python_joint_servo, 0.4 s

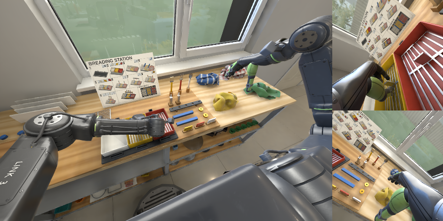R joints 5 74 37 114 79 -99 14, 373 -465 1093, 0 0 -100, 100 0 0, 96, tips 15 -12 123, 21 106 124, 4 106 125, -13 107 122, -28 104 102. L joints 81 1 -108 98 38 -108 103, 454 -1 854, 13 37 -92, -97 -14 -20, 12, tips 15 -28 124, 15 -66 126, 7 -44 72, -10 -40 65, -22 -40 58. Torso joints 403. Base. Camera 95 -31 1370, 62 -23 -75, -35 -94 0
right.servo_j([0.084, 1.291, 0.640, 1.986, 1.376, -1.719, 0.241])
right.gripper.move(0.096)
right.move_thumb(0.015, -0.012, 0.123)
right.move_index(0.021, 0.106, 0.124)
right.move_middle(0.004, 0.106, 0.125)
right.move_ring(-0.013, 0.107, 0.122)
right.move_little(-0.028, 0.104, 0.102)
left.servo_j([1.408, 0.020, -1.881, 1.711, 0.656, -1.884, 1.793])
left.gripper.move(0.012)
left.move_thumb(0.015, -0.028, 0.124)
left.move_index(0.015, -0.066, 0.126)
left.move_middle(0.007, -0.044, 0.072)
left.move_ring(-0.010, -0.040, 0.065)
left.move_little(-0.022, -0.040, 0.058)
torso.move(0.403)
base.move(0.000, 0.000, 0.000)

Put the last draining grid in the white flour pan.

right.servo_j([0.084, 1.292, 0.639, 1.987, 1.377, -1.719, 0.243])
left.servo_j([1.501, 0.114, -1.835, 1.832, 0.676, -1.841, 1.672])
left.move_thumb(0.015, -0.028, 0.125)
left.move_middle(0.006, -0.044, 0.074)
left.move_ring(-0.010, -0.041, 0.066)
left.move_little(-0.021, -0.040, 0.059)
